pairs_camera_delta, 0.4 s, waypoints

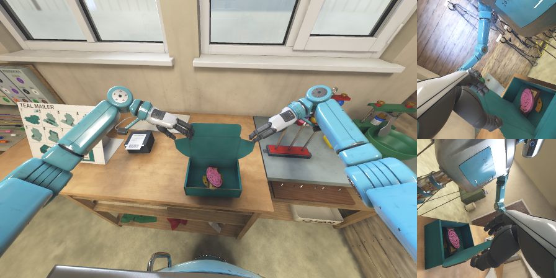R 195 -4 534, -49 51 70, -76 15 -63, 64, tips 15 7 125, 21 87 126, 4 86 126. L -103 -9 531, 40 53 75, -89 4 45, 64, tips 15 -8 125, 21 -86 125, 4 -86 125. Base. Head 3 45. Camera 626, 0 -71 -71

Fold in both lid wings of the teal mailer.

R: position x=-28 y=+12 z=+39 rotation rx=+0.2 ry=+0.1 rz=+0.0 grip=+1 thumb thumb_x=+0 thumb_y=+0 thumb_z=+0 index index_x=+0 index_y=+0 index_z=+0 middle middle_x=+0 middle_y=+0 middle_z=+0 | L: position x=-10 y=+9 z=+51 rotation rx=+6.2 ry=+16.3 rz=+11.9 grip=+1 thumb thumb_x=+0 thumb_y=+0 thumb_z=+0 index index_x=+0 index_y=+0 index_z=+0 middle middle_x=+0 middle_y=-1 middle_z=+1 | base forward=+0 left=+0 turn_left=+0.0
